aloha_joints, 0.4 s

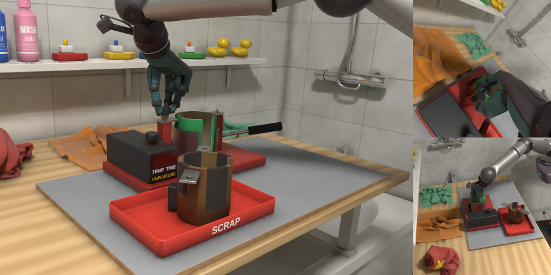R joints -42 69 8 27 -42 97 110, 610 376 161, 0 0 -100, 44 -90 0, 23, tips 15 28 124, 23 65 125, 6 65 124, -10 43 56, -22 42 51. Torso joints 684. Camera -112 792 324, 78 -57 -26, -59 -81 4
[-0.737, 1.200, 0.132, 0.480, -0.732, 1.684, 1.912, 0.24, 0.015, 0.028, 0.124, 0.023, 0.065, 0.125, 0.006, 0.065, 0.124, -0.010, 0.043, 0.056, -0.022, 0.042, 0.051, 0.684]

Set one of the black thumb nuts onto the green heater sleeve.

[-0.670, 0.974, 0.207, 0.926, -0.860, 1.270, 1.705, 0.37, 0.014, 0.021, 0.124, 0.024, 0.072, 0.125, 0.006, 0.073, 0.124, -0.010, 0.043, 0.059, -0.021, 0.040, 0.054, 0.684]
